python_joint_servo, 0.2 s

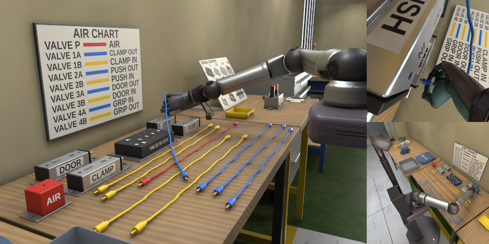R joints 57 89 69 74 -14 -1 -144, 782 -174 67, 82 -38 -42, 42 91 0, 1, tips 18 34 106, 18 57 108, 7 44 66, -10 41 58, -21 40 53. Torso joints 719. Base. Camera 47 1049 366, 46 -86 -24, -89 -47 -2
arm.servo_j([0.990, 1.557, 1.203, 1.298, -0.242, -0.026, -2.508])
arm.gripper.move(0.001)
arm.move_thumb(0.018, 0.034, 0.106)
arm.move_index(0.018, 0.057, 0.108)
arm.move_middle(0.007, 0.044, 0.066)
arm.move_ring(-0.010, 0.041, 0.058)
arm.move_little(-0.021, 0.040, 0.053)
torso.move(0.719)
base.move(0.000, 0.000, 0.000)

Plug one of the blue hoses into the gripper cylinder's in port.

arm.servo_j([0.989, 1.540, 1.198, 1.303, -0.234, -0.027, -2.499])
arm.gripper.move(0.000)
arm.move_thumb(0.020, 0.049, 0.097)
arm.move_index(0.022, 0.041, 0.098)
arm.move_middle(0.007, 0.044, 0.063)
arm.move_ring(-0.010, 0.041, 0.057)
arm.move_little(-0.021, 0.041, 0.052)
